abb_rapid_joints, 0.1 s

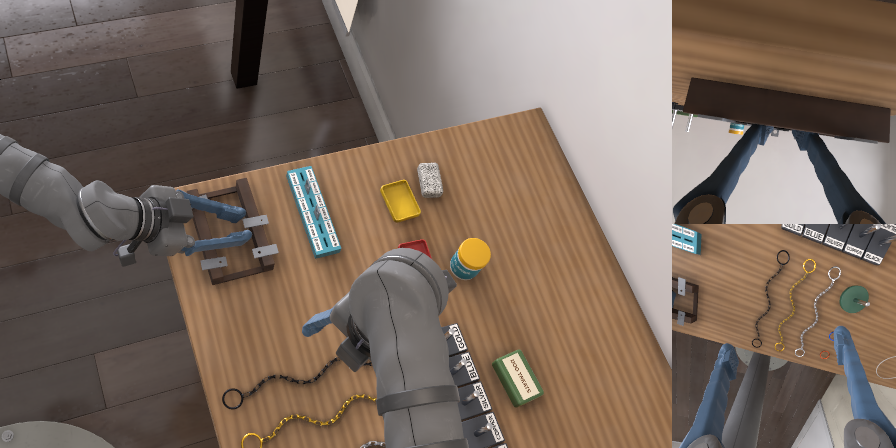R joints 93 55 -86 108 133 -118 94, 497 -272 237, 0 0 -100, 0 -100 0, 124. L joints 48 36 -83 105 14 -51 -99, 593 27 24, 74 -42 -53, 49 87 -1, 24. Camera 177 -327 1211, 41 19 -89, 69 -71 16
T_ROB_R: MoveAbsJ [93.3,54.5,-86.2,108.3,133.3,-117.5,93.6], vmax, fine, tool0;
T_ROB_R: g_MoveTo 124.0;
T_ROB_L: MoveAbsJ [47.5,35.7,-83.0,105.0,13.5,-51.5,-99.1], vmax, fine, tool0;
T_ROB_L: g_MoveTo 23.8;

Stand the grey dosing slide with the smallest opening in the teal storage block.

T_ROB_L: g_MoveTo 9.8;
